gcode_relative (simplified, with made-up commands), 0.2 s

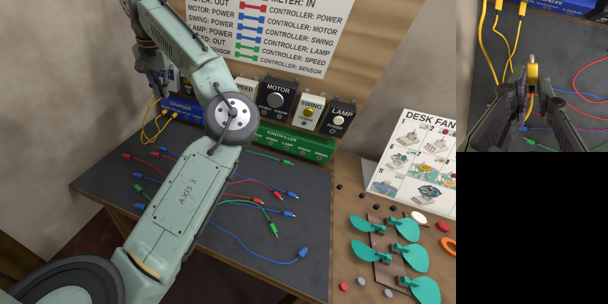R 749 242 207, 18 4 -98, 20 -98 -1, 12. Base. Camera 252 -152 523, 70 22 -68, 36 -93 8

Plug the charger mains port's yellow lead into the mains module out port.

G91 G1 X34.9 Y-15.3 Z-14.1 A0.1 B-0.2 C-6.1 S0.0
